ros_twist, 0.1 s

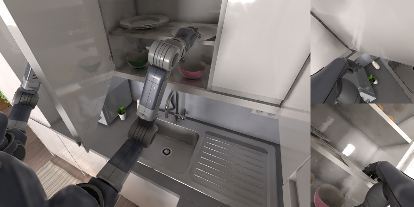R 676 -247 719, 72 0 -70, 70 1 72, 83, tips 15 -1 125, 21 98 125, 4 98 125, -12 98 121, -28 95 107. L 534 227 556, 4 -6 -100, -100 2 -4, 96, tips 15 12 123, 21 -106 124, 4 -106 125, -13 -107 122, -28 -104 102. Camera 78 -449 949, 67 40 -63, 47 -88 -6

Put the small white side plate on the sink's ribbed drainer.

right_twist: {linear: {x: 0.049, y: -0.007, z: 0.024}, angular: {x: 0.02, y: -0.72, z: -0.01}}
right_gripper: {position: 0.074}
right_thumb: {thumb_x: 0.002, thumb_y: 0.033, thumb_z: 0.002}
right_index: {index_x: 0.000, index_y: 0.000, index_z: 0.000}
right_middle: {middle_x: 0.000, middle_y: 0.000, middle_z: 0.000}
right_ring: {ring_x: 0.000, ring_y: 0.000, ring_z: 0.000}
right_little: {little_x: -0.001, little_y: -0.017, little_z: -0.004}
left_twist: {linear: {x: 0.000, y: 0.000, z: 0.000}, angular: {x: 0.00, y: 0.00, z: 0.00}}
left_gripper: {position: 0.096}
left_thumb: {thumb_x: 0.000, thumb_y: 0.000, thumb_z: 0.000}
left_index: {index_x: 0.000, index_y: 0.000, index_z: 0.000}
left_middle: {middle_x: 0.000, middle_y: 0.000, middle_z: 0.000}
left_ring: {ring_x: 0.000, ring_y: 0.000, ring_z: 0.000}
left_little: {little_x: 0.000, little_y: 0.000, little_z: 0.000}
